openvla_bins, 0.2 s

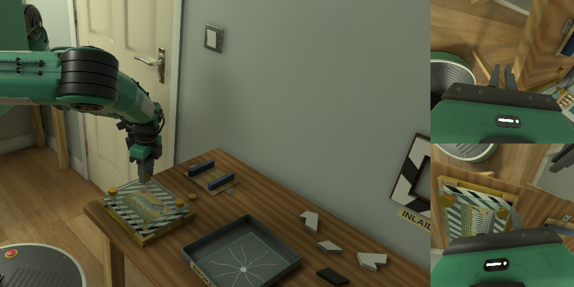R -210 97 1147, -9 86 50, 33 -44 83, 36. L -236 83 1327, 28 95 13, 66 -9 -75, 13. Base. Camera 1529, 10 -86 -49

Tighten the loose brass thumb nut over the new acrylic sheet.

128 128 128 128 128 128 98 128 128 128 128 128 128 29 128 128 128
